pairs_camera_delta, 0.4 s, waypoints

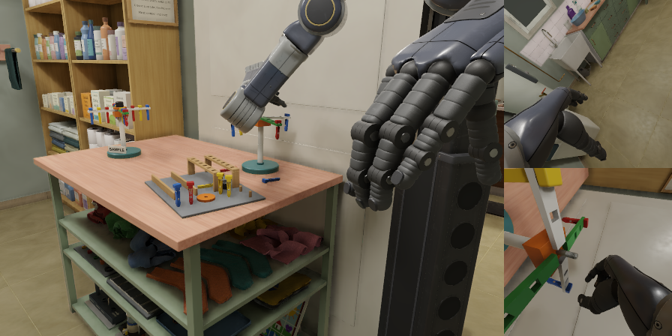R 109 -245 1413, 74 39 55, -48 -26 83, 15, tips 15 26 125, 16 68 125, 6 43 74, -10 40 66, -21 39 59. L 135 7 281, 0 96 29, 96 -8 26, 96, tips 15 12 123, 21 -106 124, 4 -106 125, -13 -107 122, -28 -104 102. Base. Camera 1215, 0 -96 -28

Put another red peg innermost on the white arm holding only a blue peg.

R: position x=-57 y=+17 z=-82 rotation rx=-5.1 ry=+0.0 rz=+10.7 grip=-8 thumb thumb_x=+0 thumb_y=+6 thumb_z=-1 index index_x=+0 index_y=-6 index_z=+0 middle middle_x=+0 middle_y=+0 middle_z=-3 ring ring_x=+0 ring_y=+1 ring_z=-3 little little_x=+0 little_y=+0 little_z=-3 | L: position x=+0 y=+1 z=-1 | base forward=+0 left=+0 turn_left=+0.0
